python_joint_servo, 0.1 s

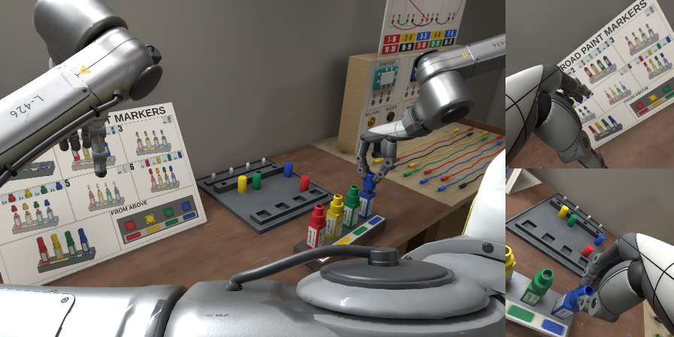R joints 113 97 -120 133 -120 48 -109, 477 -325 144, 3 1 -100, 100 1 3, 10, tips 16 37 134, 25 63 135, 7 63 135, -11 46 60. L joints 64 61 -39 123 61 -98 65, 635 227 274, 0 0 -100, -100 0 0, 104, tips 9 10 133, 25 -112 135, 7 -113 135, -11 -113 131. Torso joints 692. Base. Camera 41 371 530, 70 -56 -44, -61 -79 3
right.servo_j([1.968, 1.700, -2.088, 2.326, -2.100, 0.835, -1.905])
right.gripper.move(0.010)
right.move_thumb(0.016, 0.037, 0.134)
right.move_index(0.025, 0.063, 0.135)
right.move_middle(0.007, 0.063, 0.135)
right.move_ring(-0.011, 0.046, 0.060)
left.servo_j([1.119, 1.058, -0.676, 2.151, 1.065, -1.703, 1.141])
left.gripper.move(0.104)
left.move_thumb(0.009, 0.010, 0.133)
left.move_index(0.025, -0.112, 0.135)
left.move_middle(0.007, -0.113, 0.135)
left.move_ring(-0.011, -0.113, 0.131)
torso.move(0.692)
base.move(0.000, 0.000, 0.000)

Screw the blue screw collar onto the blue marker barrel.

right.servo_j([1.949, 1.690, -2.088, 2.328, -2.129, 0.828, -1.881])
right.gripper.move(0.000)
right.move_thumb(0.015, 0.048, 0.130)
right.move_index(0.024, 0.057, 0.133)
right.move_middle(0.006, 0.058, 0.133)
left.servo_j([1.120, 1.057, -0.676, 2.150, 1.065, -1.703, 1.141])
